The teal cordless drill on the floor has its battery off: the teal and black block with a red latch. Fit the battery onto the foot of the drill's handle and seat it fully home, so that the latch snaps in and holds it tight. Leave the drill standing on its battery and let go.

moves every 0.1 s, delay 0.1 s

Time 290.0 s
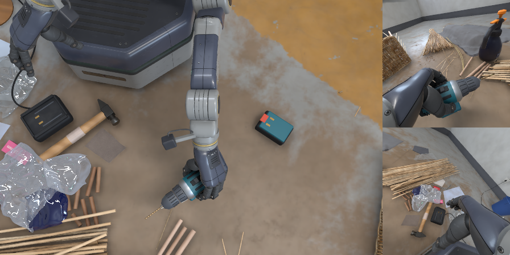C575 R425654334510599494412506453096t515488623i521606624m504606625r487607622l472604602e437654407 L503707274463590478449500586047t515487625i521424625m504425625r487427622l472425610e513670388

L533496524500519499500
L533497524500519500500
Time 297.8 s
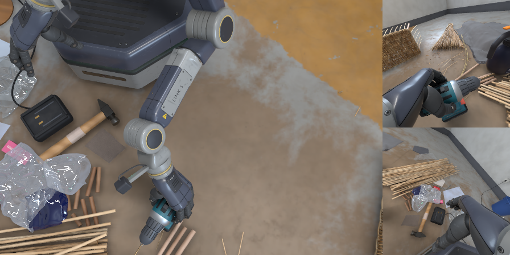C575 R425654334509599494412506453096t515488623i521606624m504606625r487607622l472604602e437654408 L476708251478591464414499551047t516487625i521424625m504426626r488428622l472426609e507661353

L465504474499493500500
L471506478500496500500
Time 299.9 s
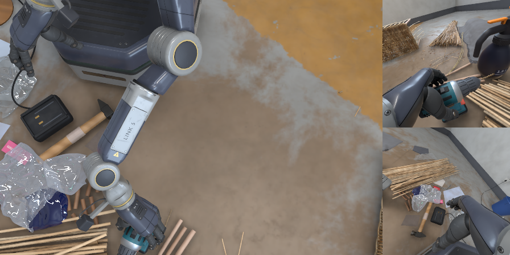C575 R425654334510599494412506453096t515488623i521606624m504606625r487607622l472604602e437654408 L463717240480591463411499546079t515501624i521407625m504407625r487406622l473407608e489651336

L500497501t500501500i500498500m500498500r500498500l500496498
L501488503
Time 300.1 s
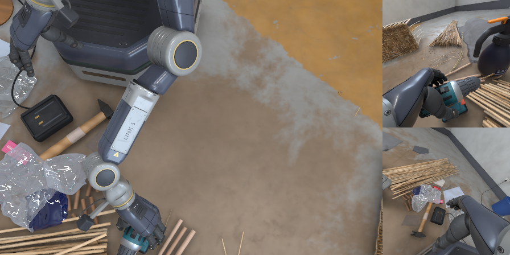C575 R424654334510599494412506453096t515488623i521606624m504606625r487607622l472604602e437654408 L463716241480591463411499546080t515501624i521406625m504406625r487405622l473407608e489651337

L503477505t500504500i500496500m500496500r500496500l499495498
L504466510m500496500r500496500l499494498
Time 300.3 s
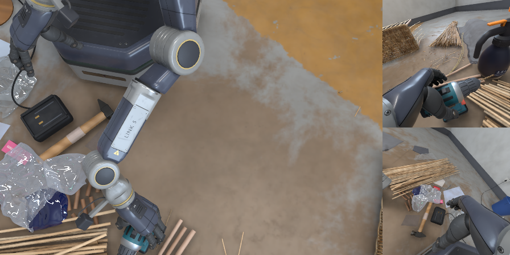C575 R425654334510599494412506453096t515488623i521606624m504606625r487607622l472604602e437654408 L464710242480591463411499546085t515503624i521403625m504404626r487403622l473405607e492652338

L505459516t500503500i500497500m500496500r500496500l499494498e522508510
L505458523t500504500i500497501m501495500r500495500l500495497e521509512
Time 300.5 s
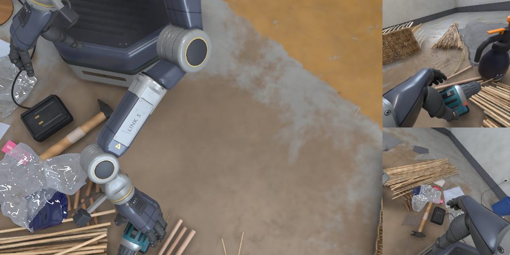C575 R425654334510599494412506453096t515488623i521606624m504606625r487607622l472604602e437654407 L465701246480590462411499546089t515505624i521401625m504401626r487400622l472402605e497654340

L504461528i500496500e517510515
L503466530t500505499i500496499m500495500r500495500l500496498e513510516
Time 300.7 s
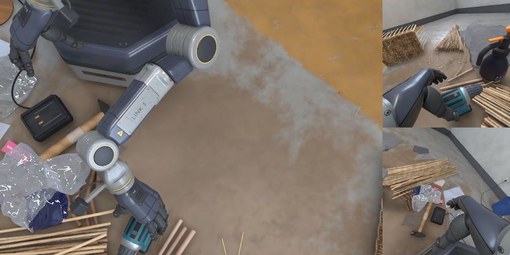C575 R425654334510599494412506453096t515488623i521606624m504606625r487607622l472604602e437654407 L466693252480590462411499546094t515508624i521399626m504398626r487398622l472399604e501656343

L503473529i500496499m500496500l500497499e510509515
L503479525t500504499i500496499m500496500r500496500l500497499e507507513
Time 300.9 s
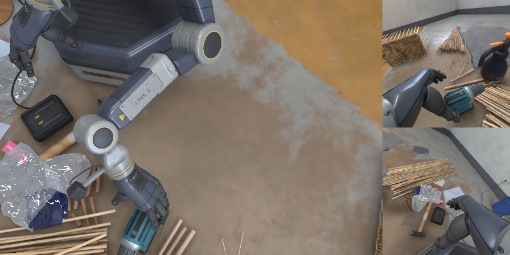C575 R425654334510599494412506453096t515488623i521606624m504606625r487607622l472604602e437654407 L466689257480590462411499546096t515510624i521396625m504396626r487395622l472397603e503658347

L502483520e505505510
L500490512
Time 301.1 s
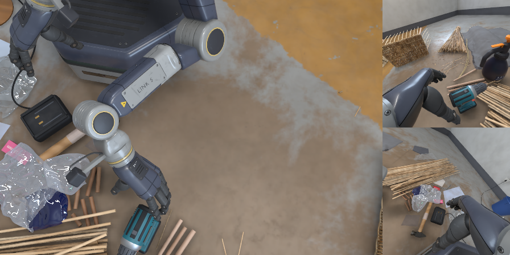C575 R425654334510599494412506453096t515488623i521606624m504606625r487607622l472604602e437654408 L467684262480590462411499546096t515512623i521394624m504394626r487393622l472397603e504659349

hold
hold
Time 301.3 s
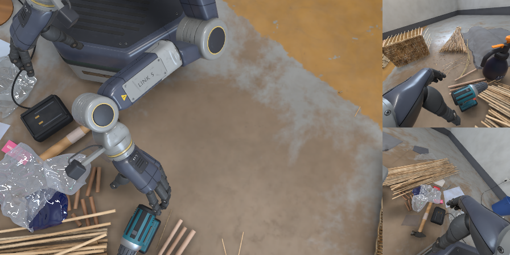C575 R425654334509599494412506453096t515488623i521606624m504606625r487607622l472604602e437654408 L467684263480591463411499546096t515512623i521394624m504394626r487393622l473397603e504660350

hold
L500499500
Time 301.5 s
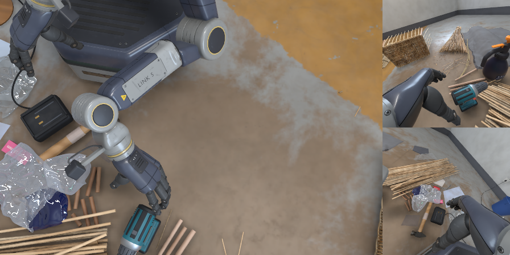C575 R425654334509599494412506453096t515488623i521606624m504606625r487607622l472604602e437654408 L467684263480591463411499546096t515512623i521394624m504394626r487393622l473397603e504660349

hold
hold
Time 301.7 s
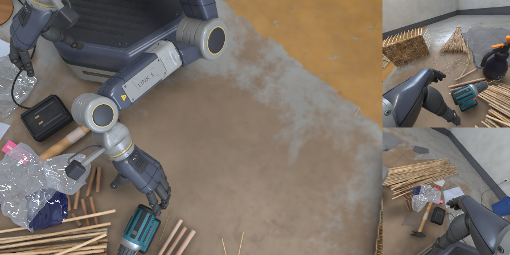C575 R425654334509599494412506453096t515488623i521606624m504606625r487607622l472604602e437654408 L467684263480591463411499546096t515512623i521394624m504394626r487393622l473397603e504660349

hold
hold
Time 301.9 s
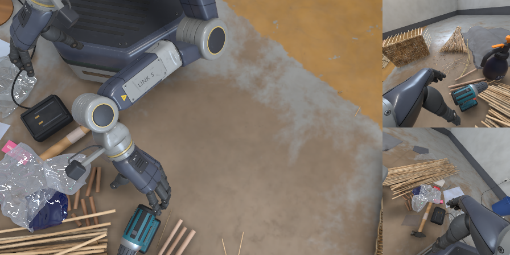C575 R425654334510599494412506453096t515488623i521606624m504606625r487607622l472604602e437654408 L467684263480591463411499546096t515512623i521394624m504394626r487393622l473397603e504660349

hold
hold
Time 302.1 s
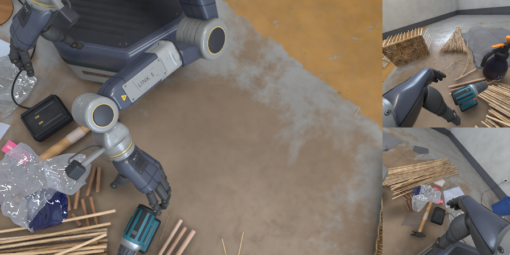C575 R425654334510599494412506453096t515488623i521606624m504606625r487607622l472604602e437654408 L467684263480591463411499546096t515512623i521394624m504394626r487393622l473397603e504660349

done
